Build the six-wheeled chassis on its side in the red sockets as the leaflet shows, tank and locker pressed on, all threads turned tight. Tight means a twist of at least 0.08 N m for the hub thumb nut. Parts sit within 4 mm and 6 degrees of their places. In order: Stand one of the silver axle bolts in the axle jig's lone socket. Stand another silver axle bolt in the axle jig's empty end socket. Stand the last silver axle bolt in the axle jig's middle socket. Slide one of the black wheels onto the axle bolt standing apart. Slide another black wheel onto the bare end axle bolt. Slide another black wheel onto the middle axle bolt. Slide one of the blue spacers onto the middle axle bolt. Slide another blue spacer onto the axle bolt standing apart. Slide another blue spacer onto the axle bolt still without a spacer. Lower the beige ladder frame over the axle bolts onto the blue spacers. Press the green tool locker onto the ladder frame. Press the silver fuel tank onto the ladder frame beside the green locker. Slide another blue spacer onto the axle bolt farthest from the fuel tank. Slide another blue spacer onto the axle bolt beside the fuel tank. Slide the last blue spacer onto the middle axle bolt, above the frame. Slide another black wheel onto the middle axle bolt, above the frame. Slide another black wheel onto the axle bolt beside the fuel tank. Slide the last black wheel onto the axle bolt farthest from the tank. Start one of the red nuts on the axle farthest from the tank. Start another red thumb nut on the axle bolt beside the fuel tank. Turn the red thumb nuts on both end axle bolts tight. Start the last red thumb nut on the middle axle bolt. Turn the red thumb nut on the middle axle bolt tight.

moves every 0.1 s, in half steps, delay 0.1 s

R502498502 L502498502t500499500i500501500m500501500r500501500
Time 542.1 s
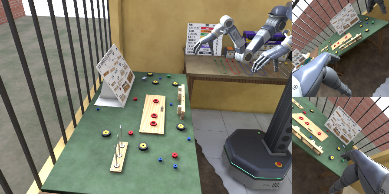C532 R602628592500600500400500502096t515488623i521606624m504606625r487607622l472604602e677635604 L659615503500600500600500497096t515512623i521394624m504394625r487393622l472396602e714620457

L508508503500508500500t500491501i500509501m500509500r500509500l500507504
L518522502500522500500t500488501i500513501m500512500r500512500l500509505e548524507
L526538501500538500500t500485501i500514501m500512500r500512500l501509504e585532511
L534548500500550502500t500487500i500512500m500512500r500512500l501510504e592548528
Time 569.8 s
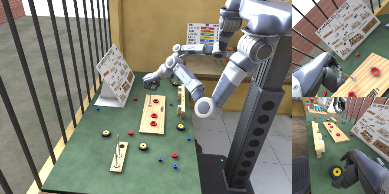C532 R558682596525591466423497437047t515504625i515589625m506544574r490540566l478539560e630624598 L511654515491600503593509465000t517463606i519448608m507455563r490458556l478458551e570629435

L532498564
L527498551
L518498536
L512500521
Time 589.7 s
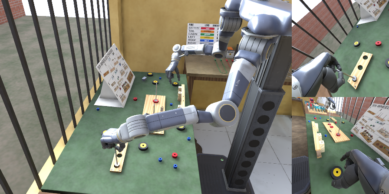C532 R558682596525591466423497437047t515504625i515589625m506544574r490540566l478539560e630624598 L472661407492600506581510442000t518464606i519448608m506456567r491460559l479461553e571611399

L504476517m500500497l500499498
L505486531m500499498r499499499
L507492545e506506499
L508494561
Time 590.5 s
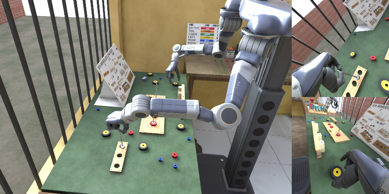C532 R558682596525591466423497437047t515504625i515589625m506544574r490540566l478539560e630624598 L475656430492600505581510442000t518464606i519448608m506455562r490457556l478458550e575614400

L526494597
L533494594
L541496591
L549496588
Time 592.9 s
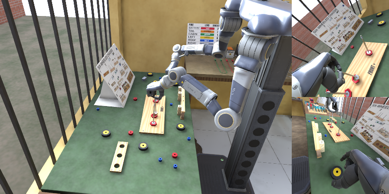C532 R558682596525591466423497437047t515504625i515589625m506544574r490540566l478539560e630624598 L516658496493600505581509442000t518464606i519448608m506455562r490457556l478458550e589634421

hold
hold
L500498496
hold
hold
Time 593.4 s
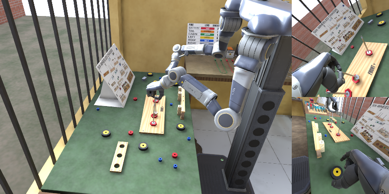C532 R558682596525591466423497437047t515504625i515589625m506544574r490540566l478539560e630624598 L516658496493600505581509442000t518464606i519448608m506455562r490457556l478458550e589634421

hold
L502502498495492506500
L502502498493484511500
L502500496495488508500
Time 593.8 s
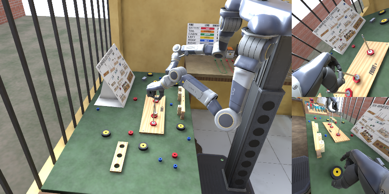C532 R558682596525591466423497437047t515504625i515589625m506544574r490540566l478539560e630624598 L516658496490599503583510445000t518464606i519448608m506455562r490457556l478458550e590634422

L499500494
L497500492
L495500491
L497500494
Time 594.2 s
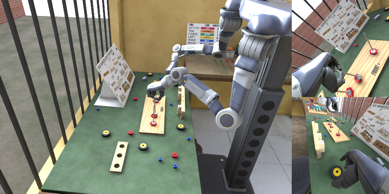C532 R558682596525591466423497437047t515504625i515589625m506544574r490540566l478539560e630624598 L515658495488599501585511448000t518464606i519448608m506455562r490457556l478458550e591635424

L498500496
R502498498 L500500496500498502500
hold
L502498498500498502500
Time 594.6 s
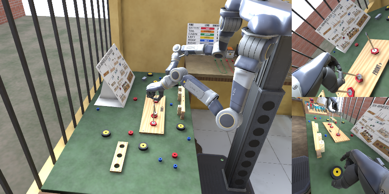C532 R558682596525591466423497437047t515504625i515589625m506544574r490540566l478539560e630624598 L514658494487599501585511449000t518464606i519448608m506455562r490457556l478458550e592635424

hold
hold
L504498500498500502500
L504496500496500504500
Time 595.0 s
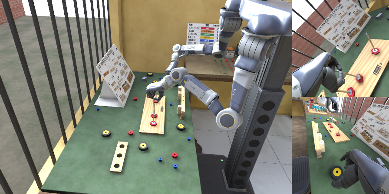C532 R558682596525591466423497437047t515504625i515589625m506544574r490540566l478539560e630624598 L514658494486599500586512450000t518464606i519448608m506455562r490457556l478458550e592635424

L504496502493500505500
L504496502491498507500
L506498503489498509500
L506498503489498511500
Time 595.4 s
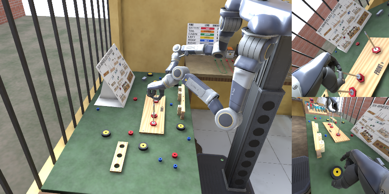C532 R558682596525591466423497437047t515504625i515589625m506544574r490540566l478539560e630624598 L515658494482598494585513449000t518464606i519448608m506455562r490457556l478458550e591636425

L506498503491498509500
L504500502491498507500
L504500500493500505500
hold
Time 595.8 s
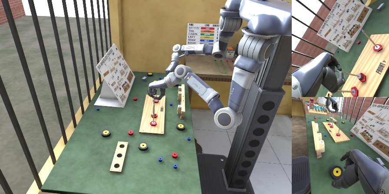C532 R558682596525591466423497437047t515504625i515589625m506544574r490540566l478539560e630624598 L515658495476596487585514450000t518464606i519448608m506455562r490457556l478458550e592636427

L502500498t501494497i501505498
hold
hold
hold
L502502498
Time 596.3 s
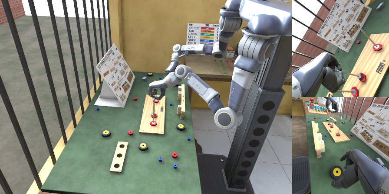C532 R558682596525591466423497437047t515504625i515589625m506544574r490540566l478539560e630624598 L515658495475596486585515449000t518464606i519448608m506455562r490457556l478458550e592636427

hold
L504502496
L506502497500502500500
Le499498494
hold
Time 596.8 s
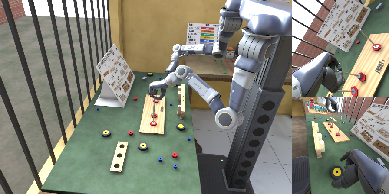C532 R558682596525591466423497437047t515504625i515589625m506544574r490540566l478539560e630624598 L516658495475596486584515448000t518464606i519448608m506455562r490457556l478458550e593636427

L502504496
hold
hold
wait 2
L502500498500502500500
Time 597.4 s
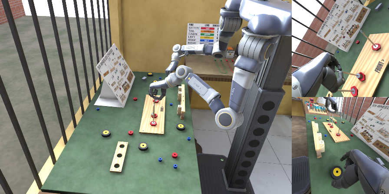C532 R558682596525591466423497437047t515504625i515589625m506544574r490540566l478539560e630624598 L516658495475596486584515448000t518463605i519448609m506455562r490457556l478458550e592636426

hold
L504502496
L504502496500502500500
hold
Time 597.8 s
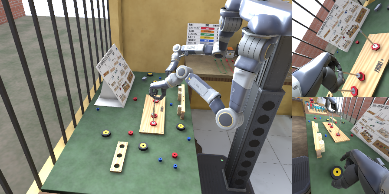C532 R558682596525591466423497437047t515504625i515589625m506544574r490540566l478539560e630624598 L516658495475596487584515447000t518463605i519448609m506455562r490457556l478458550e593636426

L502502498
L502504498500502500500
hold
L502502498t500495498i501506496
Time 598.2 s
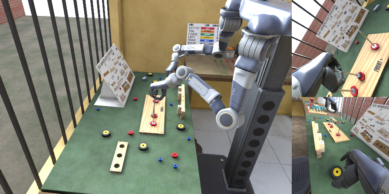C532 R558682596525591466423497437047t515504625i515589625m506544574r490540566l478539560e630624598 L517658495474596487583515446000t518463605i519448609m506455562r490457556l478458550e593636426

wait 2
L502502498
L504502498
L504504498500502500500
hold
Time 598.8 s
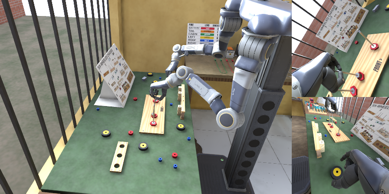C532 R558682596525591466423497437047t515504625i515589625m506544574r490540566l478539560e630624598 L517658495474596487583515446000t518463605i519448608m506455562r490457556l478458550e594636426

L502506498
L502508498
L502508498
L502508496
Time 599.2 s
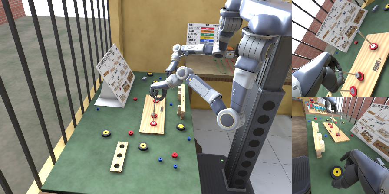C532 R558682596525591466423497437047t515504625i515589625m506544574r490540566l478539560e630624598 L517659495474596487582515445000t518464605i519448608m506455562r490457556l478458550e594636425

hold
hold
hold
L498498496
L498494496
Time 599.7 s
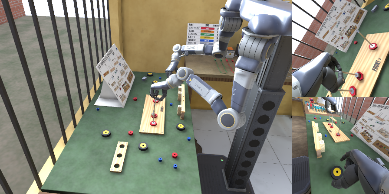C532 R559682596525591466423497437047t515504625i515589625m506544574r490540566l478539560e630624598 L517659495474596487582515445000t518464605i519448608m506455562r490457556l478458550e595637426

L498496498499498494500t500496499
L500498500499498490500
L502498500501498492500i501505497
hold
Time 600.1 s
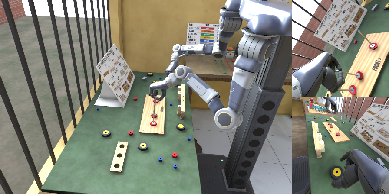C532 R558682596525591466423497437047t515504625i515589625m506544574r490540566l478539560e630624598 L517659495479597486584511446000t518464606i519448608m506455562r490457556l478458550e591636426

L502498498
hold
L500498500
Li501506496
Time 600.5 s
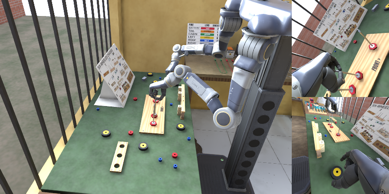C532 R558682596525591466423497437047t515504625i515589625m506544574r490540566l478539560e630624598 L517659495480597486584510447000t517464606i519448608m506455562r490457556l478458550e590636426

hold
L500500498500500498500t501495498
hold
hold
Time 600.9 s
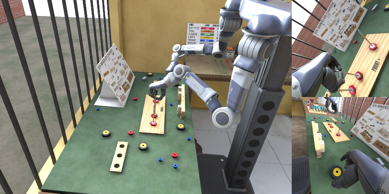C532 R558682596525591466423497437047t515504625i515589625m506544574r490540566l478539560e630624598 L517659496481597486584509447000t517464606i519448608m506455562r490457556l478458550e589635426

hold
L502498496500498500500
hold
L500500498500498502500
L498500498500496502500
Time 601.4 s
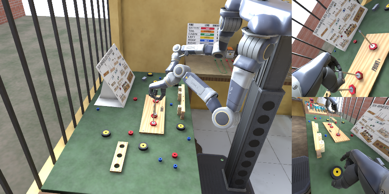C532 R558682596525591466423497437047t515504625i515589625m506544574r490540566l478539560e630624598 L517659496482597486585508447000t518464606i519448608m506455562r490457556l478458550e589635426

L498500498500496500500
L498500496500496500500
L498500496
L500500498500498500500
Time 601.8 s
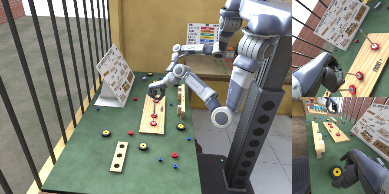C532 R558682596525591466423497437047t515504625i515589625m506544574r490540566l478539560e630624598 L516659495481597485586509450000t518464606i519448608m506455562r490457556l478458550e588635427

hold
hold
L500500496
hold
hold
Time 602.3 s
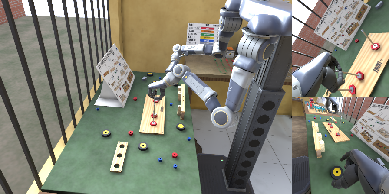C532 R558682596525591466423497437047t515504625i515589625m506544574r490540566l478539560e630624598 L516659495482597485586509450000t518464606i519448608m506455562r490457556l478458550e588635427

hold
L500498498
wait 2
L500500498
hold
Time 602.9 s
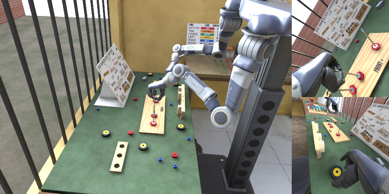C532 R558682596525591466423497437047t515504625i515589625m506544574r490540566l478539560e630624598 L515659495482597485586509450000t518464606i519448608m506455562r490457556l478458550e588635427

hold
hold
hold
L500500498
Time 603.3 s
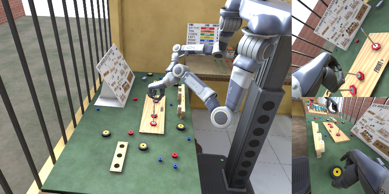C532 R558682596525591466423497437047t515504625i515589625m506544574r490540566l478539560e630624598 L515659495482597485586509450000t518464606i519448608m506455562r490457556l478458550e588635427

L500502496
L502504496
L502504498
L502502498
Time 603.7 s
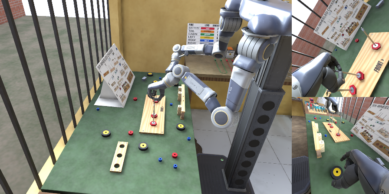C532 R558682596525591466423497437047t515504625i515589625m506544574r490540566l478539560e630624598 L515660495482597485586509450000t518464606i519448608m506455562r490457556l478458550e588635427

L502502498
hold
hold
hold
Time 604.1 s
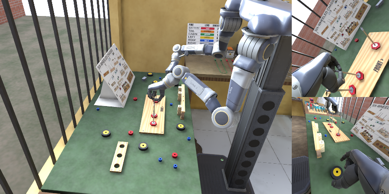C532 R558682596525591466423497437047t515504625i515589625m506544574r490540566l478539560e630624598 L515661495482597485586509450000t518464606i519448608m506455562r490457556l478458550e589635427

R504500498t500504500i500495500 L502504500t500497499i500503498
R508502499 L502508502t501500500i500501500
R508508499i500495500 L504506504t500502500i500498500
R504516498t500503500i500495500 Lt500503500i500497500
R500520498t500503500i500495500 Lt500504500i500496500
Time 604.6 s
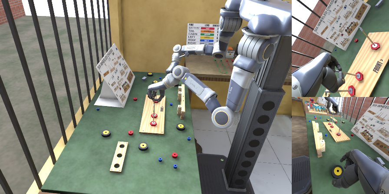C532 R560683596524591466423497437041t515508625i515584625m506544574r490540566l478539560e631624597 L515661496481597485586509450000t518465606i519447608m506455562r490457556l478458550e589636427

R500518498t500503500i500495500 Lt500508500i499490500m500501503r500501502l500501501
R500510498t500503500i500495500 Lt499514500i498483499m500502507r500503504l500501503
R502504498t500503500i500495500 Lt497518506i496477502m500502507r500501505l501502506
Rt499504500i500495500 Lt497517513i497476514m500501507r500501503
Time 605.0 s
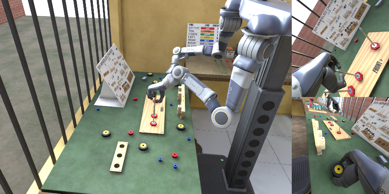C532 R559687596525591466423497437035t516510625i515578625m506544574r490540566l478539560e629625597 L515662496482597485586509450013t518474606i518436608m506456565r490458558l478459552e589636427

Rt499504500i500495500 Lt499516516i498483515m500500505r500500502l500500502
Rt499505500i500495500 Lt500509510m500499504r500500502l500500502
Ri500495500 Lr500500502
Rt499503500i500498500 Lt499501501m500500501r500500502
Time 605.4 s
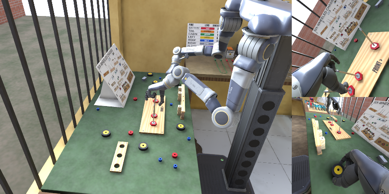C532 R559687596525591466423498437031t516512625i515573625m506544574r490540566l478539560e629624597 L515662496482597485586509450046t515495623i515411623m506457573r490459562l478460556e589636427

Rt499508499i500495499m500500499r500500498l501500498 Lr500500502l500500502
Rt500511499i501492498m500500497r500500497l501500497 Lr500500502
Rm500500497r500500497 Lt500501499r500500502
R500496496t499511499i501491498m500500497r500500497l501500497 L498498498502498500500l501500501
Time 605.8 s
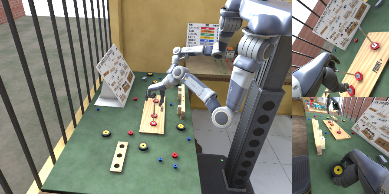C532 R559687596525591466423498437030t516512625i515571625m506544573r490540565l479539558e629624597 L515662496482597485586509450047t514495624i515411624m506457574r490459564l478461559e589636427

R500476496m500500497r500500497 L487494491504492498500r500501501
R501450494t500511499m500500497r500500497l500500498 L472490479508484497500
R490428481t501510499m500500497r500500497l500500498e513490509 L442502460519468494500
R478420460e505490511 L411520443527454493500
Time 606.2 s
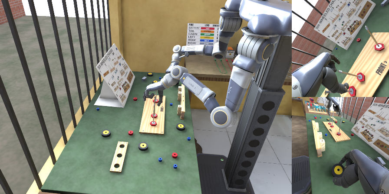C532 R559682596525591466423497437029t515513624i515571625m506544568r490540561l479539555e631624597 L512661494484598487590509457047t515496623i515411624m506457574r490460566l479461560e587635427

R461430434m500500497r500501497l500501498e490500503 L398528433529446493500
R445444412e474506497 L397528431531444495500
R440452401e464506500 L398528433532446497500
R442454402m500501498r499501498l500501498e457504504 L398528433532446501500
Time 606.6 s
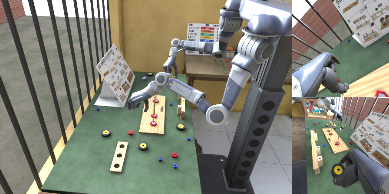C532 R550666582525591466423498437029t515513624i515571625m506544565r490541558l479540553e629624598 L491667481492600504600509496047t515496623i515411624m506457574r490460566l479461560e580632427

R442454402e447500505 L400528431532444505500
R440452401e439494506 L402526432531444509500
R440452401r500502499e431490507 L406526436531446511500
R440454403e423486506 L413530443527450511500
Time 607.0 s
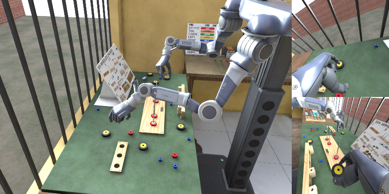C532 R536656560525591466423498436030t515513624i515571625m506545563r490542556l478541551e618623599 L468673467484596523592506539047t515496623i515411624m506457574r490460566l479461560e571628429

R441456406e419482502 L442534462517466508500
R447460414e422482496 L474536481508484505500
R464482440e446490492 L495524491502494502500
R483506468 L502508498
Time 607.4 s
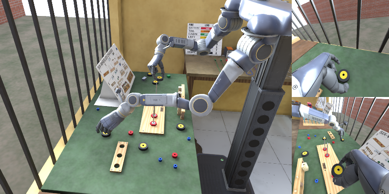C532 R523647540525591466423498436030t515513624i515571625m506545563r490543556l478541551e600619599 L453681459472591531578502562047t515496623i515411624m506457574r490460566l479461560e563624433

R495512489 L502500500
R500508498
hold
hold
